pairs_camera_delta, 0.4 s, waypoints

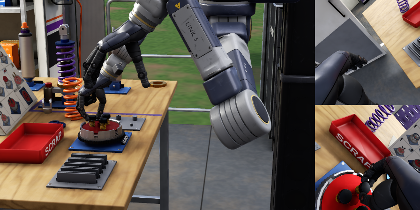R -208 35 1677, 2 96 29, -100 4 -8, 17, tips 15 30 124, 24 63 125, 6 62 124, -10 41 57, -22 41 51. L -84 -50 1121, 1 96 29, 99 3 -14, 96, tips 15 12 123, 21 -106 124, 4 -106 125, -13 -107 122, -28 -104 102. Base. Camera 603, -1 -96 -29

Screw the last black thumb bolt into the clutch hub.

R: position x=-2 y=+0 z=-1 rotation rx=+0.6 ry=+43.9 rz=+13.6 grip=-14 thumb thumb_x=+2 thumb_y=+9 thumb_z=-2 index index_x=-1 index_y=-3 index_z=-1 middle middle_x=+0 middle_y=-3 middle_z=-1 ring ring_x=-1 ring_y=+1 ring_z=-1 little little_x=+0 little_y=+0 little_z=+0 | L: position x=+0 y=+0 z=+0 | base forward=+0 left=+0 turn_left=+0.0
